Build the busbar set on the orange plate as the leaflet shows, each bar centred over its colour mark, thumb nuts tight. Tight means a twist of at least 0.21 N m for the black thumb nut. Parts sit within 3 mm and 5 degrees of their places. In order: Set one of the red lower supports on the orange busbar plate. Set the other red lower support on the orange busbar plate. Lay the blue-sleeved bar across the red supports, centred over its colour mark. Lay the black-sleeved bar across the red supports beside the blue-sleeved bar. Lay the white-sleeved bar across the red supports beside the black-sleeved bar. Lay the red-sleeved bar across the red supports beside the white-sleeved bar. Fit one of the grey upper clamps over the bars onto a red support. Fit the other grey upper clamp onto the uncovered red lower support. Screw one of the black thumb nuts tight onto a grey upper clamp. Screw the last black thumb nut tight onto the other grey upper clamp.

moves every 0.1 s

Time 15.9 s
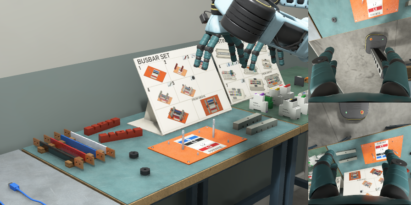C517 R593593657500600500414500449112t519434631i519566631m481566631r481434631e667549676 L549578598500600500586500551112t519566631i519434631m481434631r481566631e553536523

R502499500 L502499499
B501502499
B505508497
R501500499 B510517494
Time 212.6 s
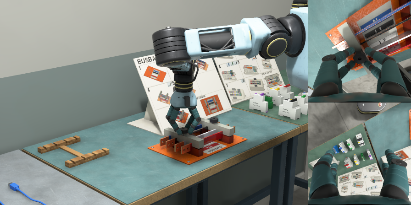C517 R640593729500600500406500467112t519434631i519566631m481566631r481434631e707553695 L526645643500600500594500534022t518519631i519481631m481482631r481519631e514563572

L501500499500425501500
L501499499500424501500
L501499499500424501500
L501499500500424500500
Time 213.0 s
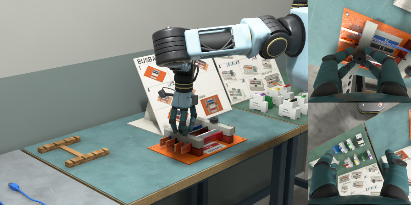C517 R640593729500600500406500467112t519434631i519566631m481566631r481434631e707553695 L526645643500600500538500593022t518519631i519481631m481482631r481519631e514563572

L501499500500424500500
L501499500500424500500
L501499499500424500500
L501499499500425500500
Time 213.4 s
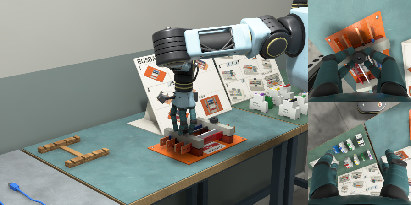C517 R640593729500600500406500467112t519434631i519566631m481566631r481434631e707553695 L526645643500600500457500590022t518519631i519481631m481482631r481519631e514563573

L501499499500425500500
L501499499500425500500
L501500499500424500500
L501500499500424500500
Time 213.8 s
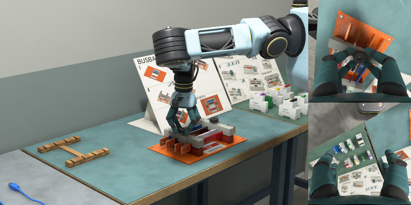C517 R640593729500600500406500467112t519434631i519566631m481566631r481434631e707553695 L526645643500600500404500530022t518519631i519481631m481482631r481519631e514563572

L501500499500424500500
L501499499500424500500
L501499499499424500500
L501499499499437500500
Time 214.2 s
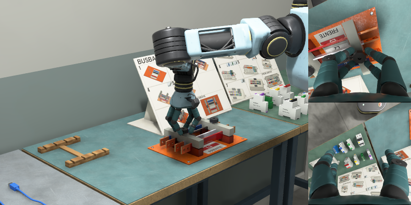C517 R640593729500600500406500467112t519434631i519566631m481566631r481434631e707553695 L526645643500600500414500449022t518519631i519481631m481482631r481519631e514563572

L501499500500459500500
hold
hold
hold
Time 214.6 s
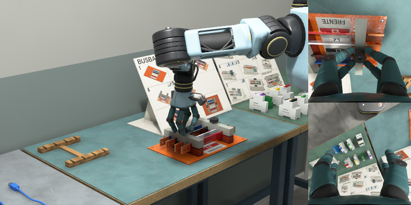C517 R640593729500600500406500467112t519434631i519566631m481566631r481434631e707553695 L526645643500600500430500429022t518519631i519481631m481482631r481519631e514563573

hold
Lt500495500i500504500m500504500r500496500
hold
Lt500495500i500504500m500504500r500496500
Lt500501500i500504500m500504500r500496500
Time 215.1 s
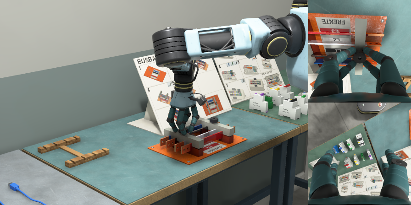C517 R640593729500600500406500466112t519434631i519566631m481566631r481434631e707553695 L526645643500600500430500429015t518515631i519484631m481485631r481516631e514563573

Lt500501500i500504500m500504500r500496500
Lt500499500i500502500m500501500r500498500
L501500499t500488496i500514494m500513494r500487494
Lt500483493i500521489m500521489r500479489
